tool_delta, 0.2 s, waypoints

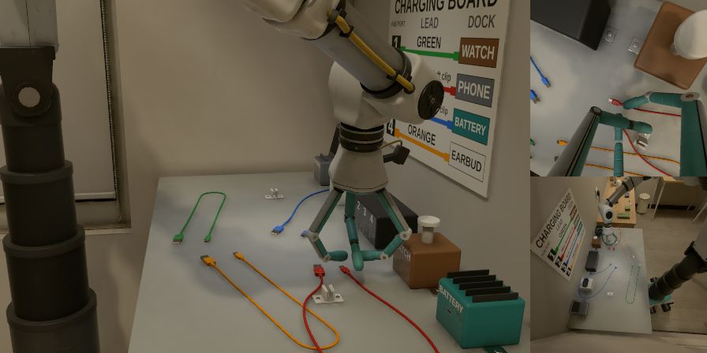R 130 351 748, 0 98 17, 4 17 -98, 43, tips 0 53 154, 13 8 168, -13 7 167. Base. Camera 362, 0 27 96, 100 0 0

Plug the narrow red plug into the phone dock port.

R496501517500500501499t500500501i500500500m500501500 B500500500
